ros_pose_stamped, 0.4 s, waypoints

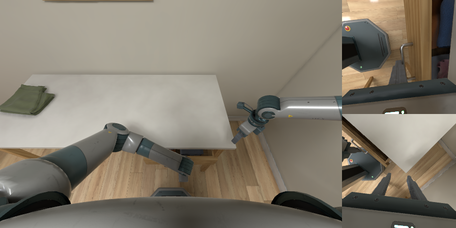R 424 -356 982, 0 1 -100, 55 -83 -1, 58. L 315 -64 726, 13 1 -99, 99 0 13, 0. Base. Head 0 55. Camera 125 -3 1629, 57 0 -82, 0 -100 0
right_pose: {position: {x: 0.4235, y: -0.3559, z: 0.9819}, orientation: {x: -0.957, y: -0.290, z: 0.000, w: 0.003}}
right_gripper: {position: 0.0579}
left_pose: {position: {x: 0.3150, y: -0.0639, z: 0.7265}, orientation: {x: 0.705, y: 0.707, z: 0.048, w: 0.043}}
left_gripper: {position: 0.0000}
base: {forward: 0.0000, left: 0.0000, turn_left: 0.000}
head: {pan: 0.000, tilt: 0.961}

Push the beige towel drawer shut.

right_pose: {position: {x: 0.4238, y: -0.3559, z: 0.9816}, orientation: {x: -0.957, y: -0.290, z: 0.000, w: 0.004}}
left_pose: {position: {x: 0.3567, y: -0.0638, z: 0.7266}, orientation: {x: 0.705, y: 0.705, z: 0.052, w: 0.047}}
head: {pan: 0.000, tilt: 0.959}
